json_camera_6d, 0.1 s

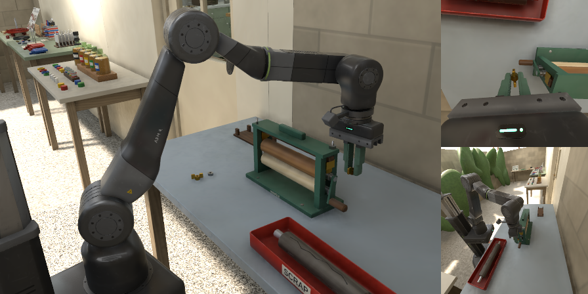R 312 50 985, 6 92 40, -63 -27 73, 15. Base. Camera 619, -6 -92 -40
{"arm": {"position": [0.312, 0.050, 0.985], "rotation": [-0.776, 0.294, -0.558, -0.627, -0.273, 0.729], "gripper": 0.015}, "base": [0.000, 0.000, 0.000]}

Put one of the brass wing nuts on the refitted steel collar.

{"arm": {"position": [0.301, 0.006, 1.007], "rotation": [-0.655, 0.337, -0.677, -0.753, -0.219, 0.620], "gripper": 0.000}, "base": [0.000, 0.000, 0.000]}
